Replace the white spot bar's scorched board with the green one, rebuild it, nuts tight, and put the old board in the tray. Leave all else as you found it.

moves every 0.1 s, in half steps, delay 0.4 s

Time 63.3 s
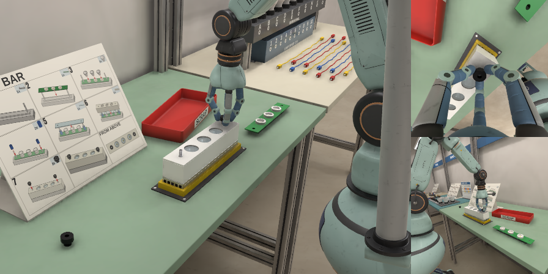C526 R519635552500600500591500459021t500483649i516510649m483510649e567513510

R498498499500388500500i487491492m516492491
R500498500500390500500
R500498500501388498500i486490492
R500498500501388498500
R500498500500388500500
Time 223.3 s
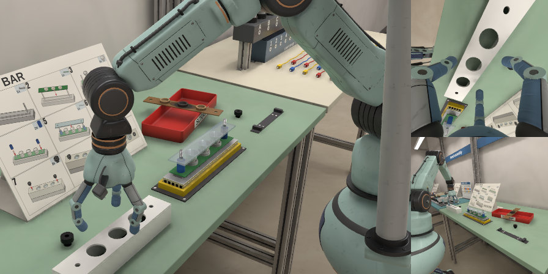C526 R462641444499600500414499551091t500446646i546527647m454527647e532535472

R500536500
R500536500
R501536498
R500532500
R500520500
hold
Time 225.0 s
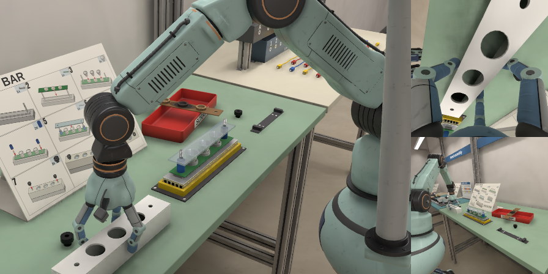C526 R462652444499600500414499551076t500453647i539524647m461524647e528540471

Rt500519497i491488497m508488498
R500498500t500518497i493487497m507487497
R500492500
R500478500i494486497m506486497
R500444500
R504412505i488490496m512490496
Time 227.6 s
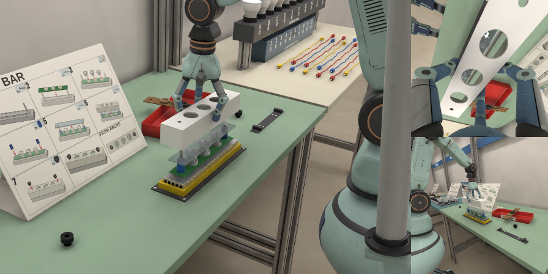C526 R502622527499600499414500550063t500453647i528521645m471521645e570511501

R500512500
hold
hold
R500500500i497488498m503486498
hold
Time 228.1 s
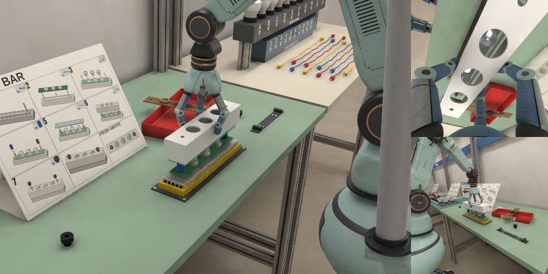C526 R503631530500600500413500550063t500452647i529520645m471521645e565513504

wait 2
R500500500499502502500
R499500502497504500500i498488498m502486497
R499502502
R499508502
R500510500
R502510501i499487498m502487498
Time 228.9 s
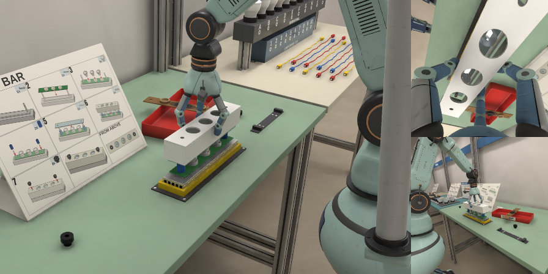C526 R503632530500600500413499550063t500452647i529520645m471521646e564513504

R502510501
R500510500
R498510499
R501510498
R501510498
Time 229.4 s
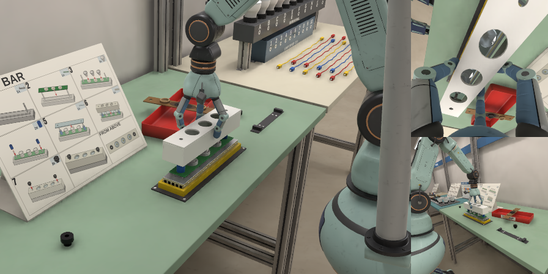C526 R502634530500600499414500551063t500452647i529520645m471520645e563514505

R500510500
R500510500
R500510500
R500510500
R500510500
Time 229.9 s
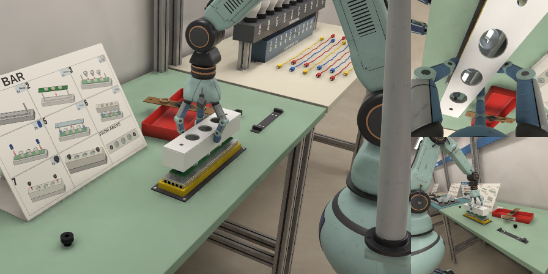C526 R503637530500600499414500551063t500452647i529520645m471520645e561515505

R500508500
hold
hold
hold
R500502500
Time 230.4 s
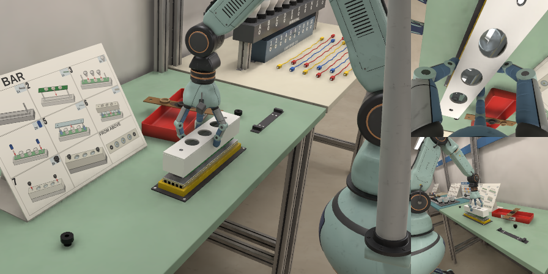C526 R503640530500600500414500551063t500452647i529520645m471520645e559516506

R500506500
R500508500
R500508500
R500508500
R500508500
R500508500
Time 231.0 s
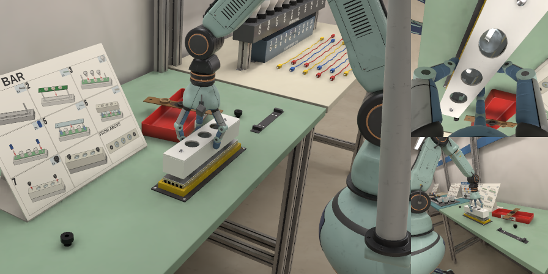C526 R503641530500600499414500551063t500452647i529520645m471520645e559516506

R500510500
R502508501
R500498500
hold
hold
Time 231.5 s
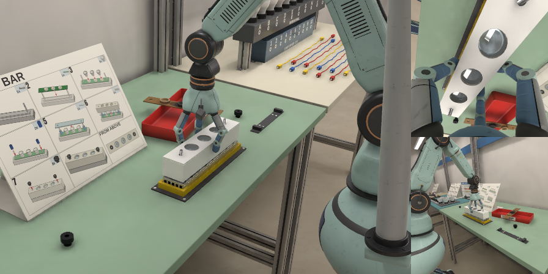C526 R502643530500600499414500551063t500452647i529520645m471520645e557517507

hold
hold
hold
R502500501
R500500503
R502500501
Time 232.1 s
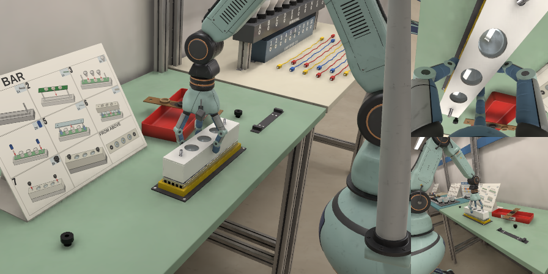C526 R502644530500600499414500551063t500452647i529520645m471520645e557517507

R501500498
R504500498
R504500498
R501500498
R500500500
hold
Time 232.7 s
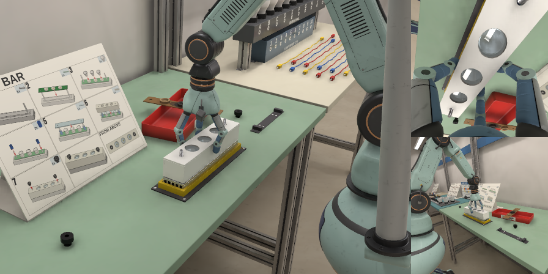C526 R503644530500600500414500551063t500452647i529520645m471520645e557517507

hold
Rt500515497i497495499m504494498
Rt500505500i500497500m500497500
Rt500499500i501500500m499500500
Rt500496500i503501500m497501500
Rt500495500i505502500m495502500
Rt500489499i518507500m482507500
Rt500493500m481507501
Rt500499500i512505501m487504501
R500498500t500505500i504501500
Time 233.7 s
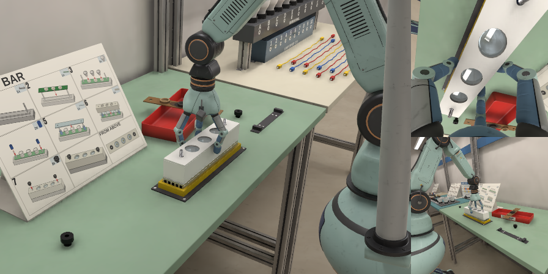C526 R503644530500600499414500551068t500449647i530521646m470522645e557517507

R500486500m500499500
R500472500
R500462500
R498456499500498500500t500505500i494497500m505497500
R491448488500480500500t500511500i489494500m511494500
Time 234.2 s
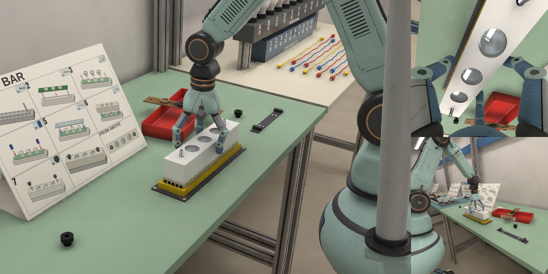C526 R503643530500600499414500551093t500445647i547527646m453528647e557517507

R478442473500458500500i489494500m510494500
R457454444500432500500t500512500i490494500m510494500
R436474419500410500500t500512500i490494500m510494500
R426496406498402499500t500512500i490494500m510494500
R423510406498400499500t500511500i491495500m510494500
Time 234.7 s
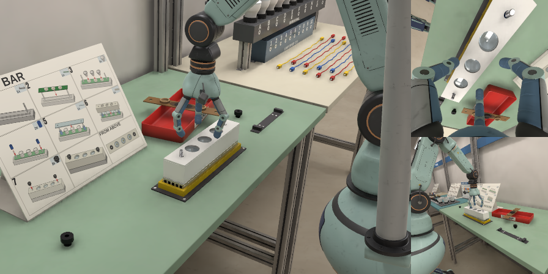C526 R501632528499600500409500542078t500453647i540523646m459524647e563514504

R425516404500400500500t500504499i496498499m504497499
R426516406500402500500t500504500i497498500m503498500
R427516404499402502500t500504499i496497499m505497499
R425516404499402502500t500509498i490494497m511494497
R425516404499400502500t500502500i498499500m503499500
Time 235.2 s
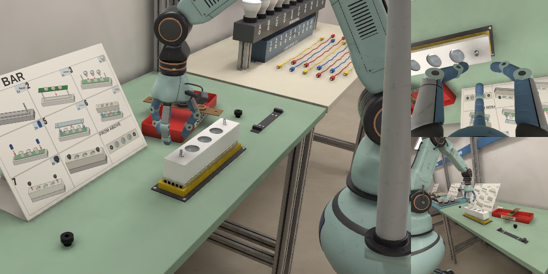C526 R484628506501600499409500460045t500470647i526515646m473516647e557516499

R426516406499402502500t500498501i502501501m498501501
R425516404499400502500m495503502
R426516406500402500500
R425520404500402500500
R429524408499402502500
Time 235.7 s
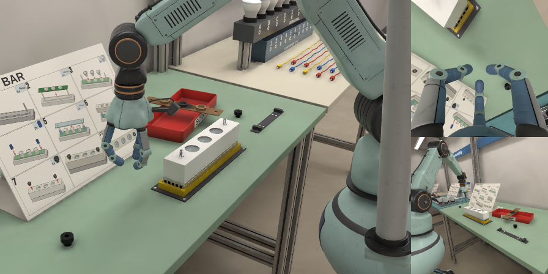C526 R464632480501600500478500402031t500476645i520512645m480512645e540526490

R436536419499400502500
R449546435499404502500
R468548460499422502500
R485540483499444502500
R497522498499470502500
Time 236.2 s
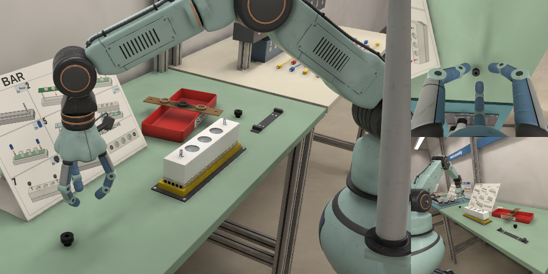C526 R445637455501600501565500424039t500472647i524514646m476514647e524543476

hold
hold
hold
hold
R499518502
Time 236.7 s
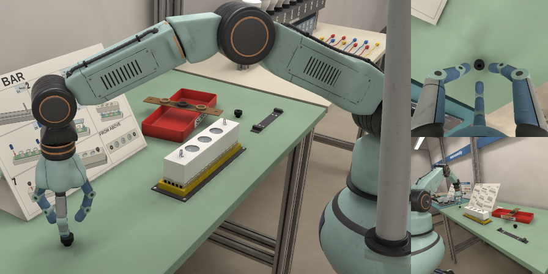C526 R439647447501600501595499468039t500472647i524514646m476514647e517556470

R499534502499500502500
R500536503
R502528501
R500524500
R498522499
R500514500
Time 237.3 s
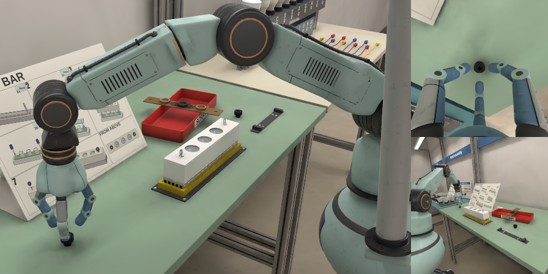C526 R439650448500600500595500468039t500472647i524514646m476514647e517557470

hold
hold
Rt500506500i496498500m505497500
Rt500512500i490495500m510494500
Rt500512500i490495500m511494500
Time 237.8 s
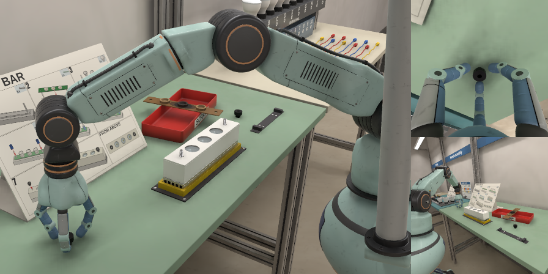C526 R439657448500600500595500468039t500472647i524514646m476514647e516560470

Rt500512500i490494500m511494500
Rt500501499i497498500m501499499
Rt500505497i494496497m507496496
Rt500510494i488493492m513492491
Rt500512494i487492491m515491491
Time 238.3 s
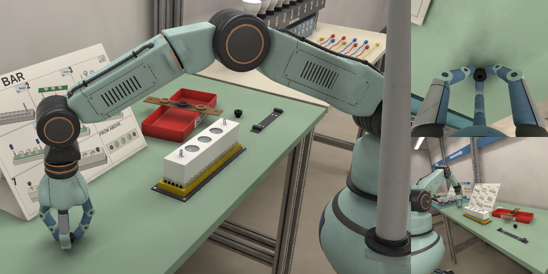C526 R439656448500600500595500468022t500482647i517510647m483510647e516560470

Rt500509496i490494494m512493494
Ri490495495
hold
hold
R500494500
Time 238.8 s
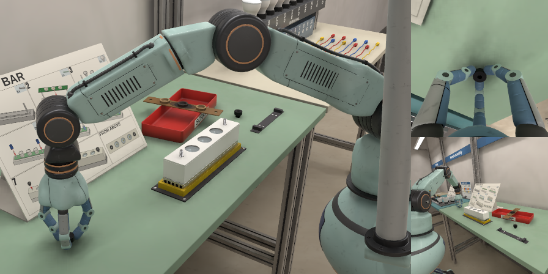C526 R439657448500600500595500468019t500483646i516509646m484509646e516560470

R500482503
R507448508
R520418520500502500500
R543412546500504500500t500510495i489495495m513493493
R566424571
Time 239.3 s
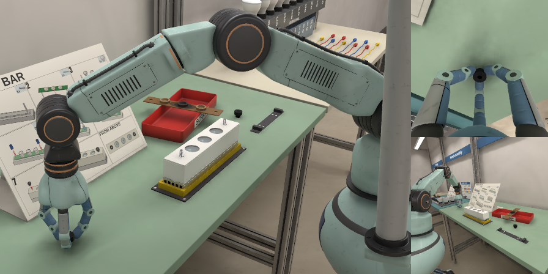C526 R439656448500600500595500468019t500483646i516509646m484509647e516559470

R582444588501504498500t500511495i487494494m515491492
R588462595501506498500t500512494i485492492m517490490
R590472597
R593474596500504497500
R593472596500504497500
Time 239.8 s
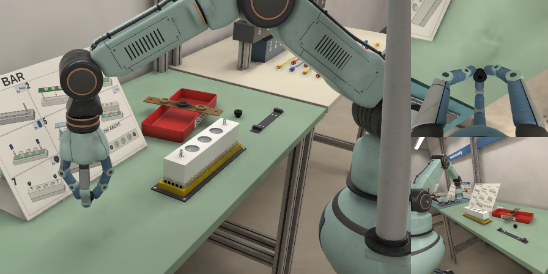C526 R450636459499600500594501466019t500484646i516509646m484509647e526541477

R593472599501504498500
R591478598501504498500
R585486590501504498500
R567500574502504497500
R545516550
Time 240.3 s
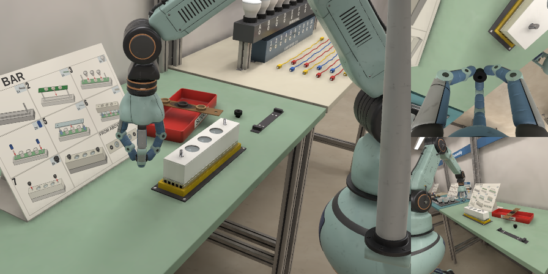C526 R474628485499600499592501461019t500484646i515509646m484509646e546522490

R523524525
R506520509
hold
hold
R500500500
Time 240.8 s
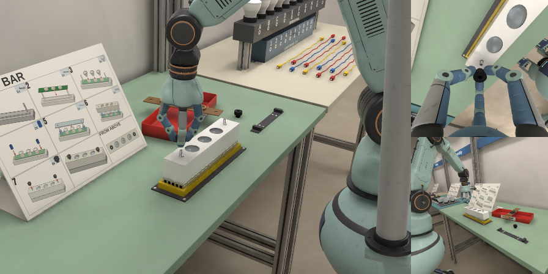C526 R492628504500600500591500458019t500484646i515509646m484509646e561513497

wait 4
R500502500
R500504503
R500508503
R499510502
R500512500
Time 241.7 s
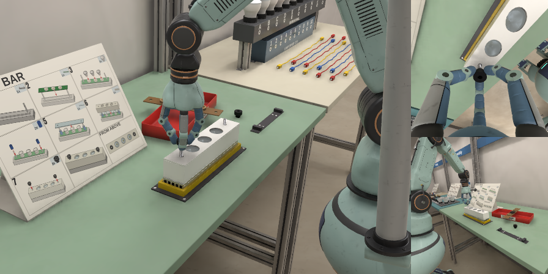C526 R492630505500600500591500459019t500484646i515509646m484509646e560514497

R500512500
R500512500
R500510500
R500510500
R500512500i485493492m516489490
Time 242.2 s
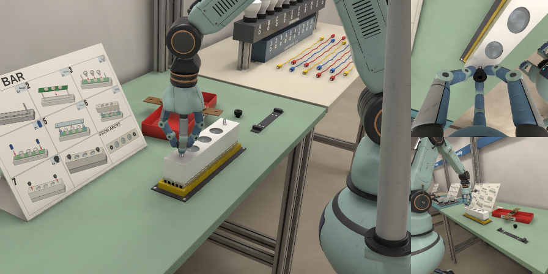C526 R492633505500600500591500459019t500484646i515509646m484509646e559515498

R500510500
R500500500
hold
hold
hold
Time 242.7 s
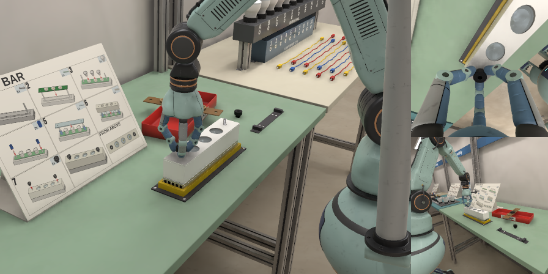C526 R492635505500600501591500459019t500484646i515509646m484509646e557515498

R500500500
hold
R501500498500508500500
R503500500499546502500
R502500501499586502500
R500500500500606500500
R500500500498608499500
R500500500500608500500
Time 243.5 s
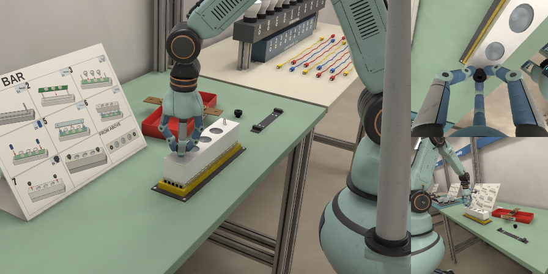C526 R492635505500600500588500453019t500484646i515509646m484509646e557515498

R500500500500610500500
R498500499499610502500
R498500499499612502500
R497500500500610500500
R497502500500610500500
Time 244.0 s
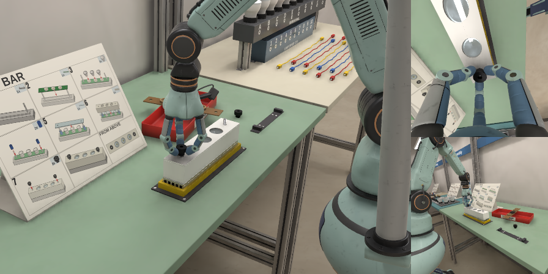C526 R492635505500600500510500401019t500484646i515509646m484509646e557515498

R500502500499608502500i485495493
R500500500499610502500
R499500502500608500500
R499500502500608500500
R499502502499608502500
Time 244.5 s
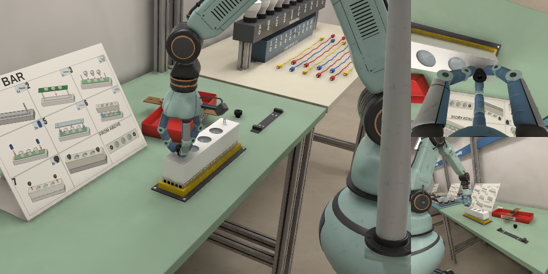C526 R492635505500600500420500440019t500484646i515509645m484509646e557515498

R500502503499610502500
R500500503500608500500
R500500503500610500500i484494492m516490491
R500502503499610502500
R500502503499608502500
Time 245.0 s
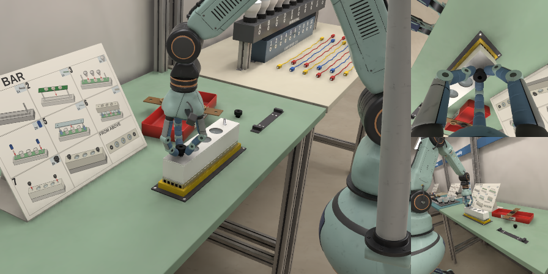C526 R492635505500600500407500537019t500484646i515509646m484509646e557515498

R503500502500610500500
R503502502500610500500
R503502502500608500500
R503500502500608500500
R503502502500610500500
